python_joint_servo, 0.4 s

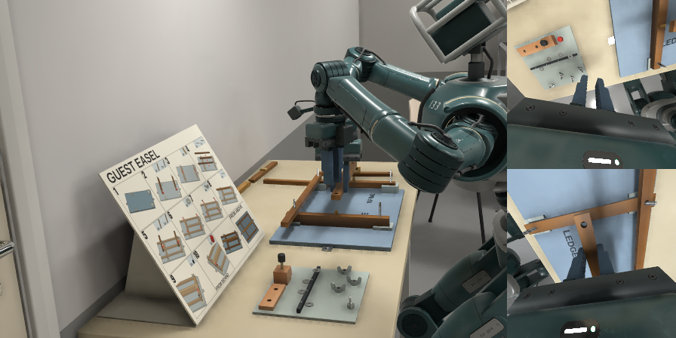R joints 114 1 -103 97 -67 76 1, 349 79 876, 0 -1 -100, 100 1 0, 21. L joints 111 79 -80 123 -69 113 18, 320 338 975, 0 0 -100, -51 -86 0, 16. Torso joints 255. Base. Camera 111 1533 1323, 29 -92 -26, -96 -29 -6
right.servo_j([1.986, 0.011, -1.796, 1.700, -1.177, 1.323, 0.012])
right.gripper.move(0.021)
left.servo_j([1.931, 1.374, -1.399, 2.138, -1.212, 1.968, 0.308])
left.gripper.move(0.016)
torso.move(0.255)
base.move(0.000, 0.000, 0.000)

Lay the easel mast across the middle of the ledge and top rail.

right.servo_j([1.959, -0.009, -1.823, 1.698, -1.208, 1.290, 0.039])
right.gripper.move(0.001)
left.servo_j([1.931, 1.374, -1.399, 2.138, -1.211, 1.968, 0.307])
